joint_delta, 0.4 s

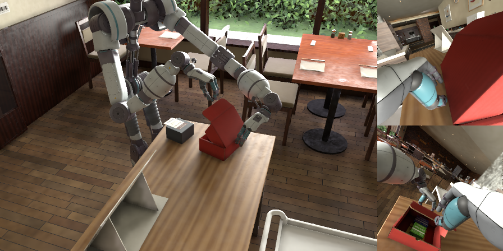R joints 32 12 -32 128 -5 -89 30, 616 -7 267, 34 4 -94, 94 10 34, 13, tips 22 41 153, 29 75 154, 6 74 154. L joints 69 14 -56 36 107 -75 -69, 801 28 67, -26 -29 -92, -23 94 -23, 40, tips 21 -28 153, 30 -88 155, 5 -89 155. Torso joints 554. Base. Camera 1636 -1202 1111, -59 59 -54, 71 70 -1

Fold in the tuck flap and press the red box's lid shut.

R506498509473525496492501t500499501i500500500m500500500 L494507500519498504509499t500499500i500500500m500500500
